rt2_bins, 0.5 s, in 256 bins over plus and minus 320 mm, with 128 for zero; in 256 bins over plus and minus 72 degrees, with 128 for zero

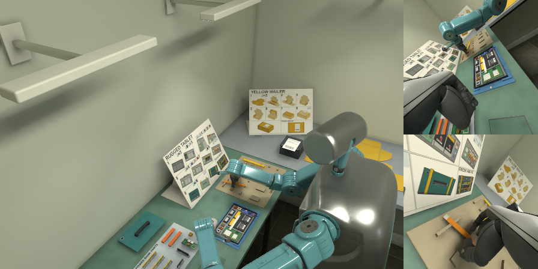R 557 -216 12, 0 0 -100, 25 -97 0, 9, tips 17 29 106, 18 64 108, 7 43 74. L 453 196 71, 1 -2 -100, -43 90 -2, 0, tips 21 -43 80, 18 -45 123, 6 -43 74. Base. Camera 14 922 1145, 46 -70 -55, -84 -54 -2

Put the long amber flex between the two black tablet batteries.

0 128 128 127 128 128 128 252 128 130 128 128 125 128 128 128 128 129 135 128 129 128 128 255 128 128 128 128 128 128 128 128 128 128 128 128
